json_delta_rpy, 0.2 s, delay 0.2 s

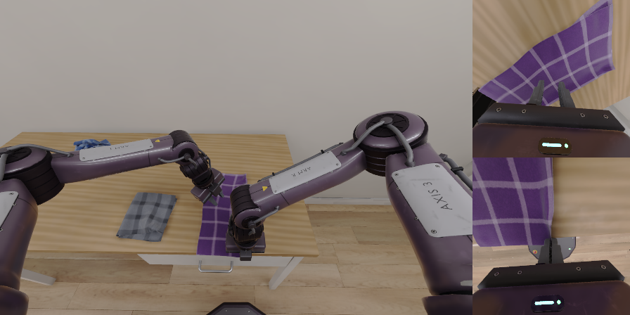R 325 -26 842, 0 0 -100, -1 -100 0, 3. L 498 70 893, 6 -25 -97, 77 -60 20, 28. Base. Head 0 45. Camera 138 1 1477, 70 0 -71, 0 -100 0

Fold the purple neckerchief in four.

{"right": {"position": {"x": -0.1, "y": 0.4, "z": 0.0}, "grip": 0.03}, "left": {"position": {"x": -20.8, "y": 13.8, "z": -0.1}, "rotation": {"roll": -2.9, "pitch": 2.7, "yaw": 6.5}}}
